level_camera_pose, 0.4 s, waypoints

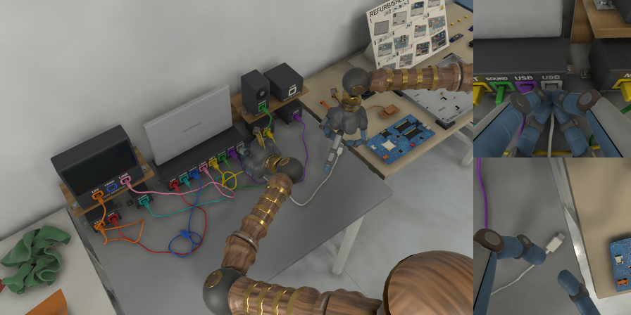R 312 1125 907, 0 100 0, 88 0 -48, 29, tips 0 -24 163, 146 0 157, 0 24 163, -146 0 157. L -21 1141 889, -46 55 70, 39 -58 72, 6, tips 0 12 180, 11 -1 181, 1 -14 180, -14 1 180. Base. Camera 1184, -4 80 60, 100 5 0
R578781477500600500588500452029t500500500i500500500m500500500r500500500 L495785472454555570539442572006t500500500i500500500m500500500r500500500 B500500500

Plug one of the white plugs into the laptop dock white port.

R579791478500600500592500460029i500500501r501500501 L494785473455557568538443573019t500511499i510501497m500492498r492499498
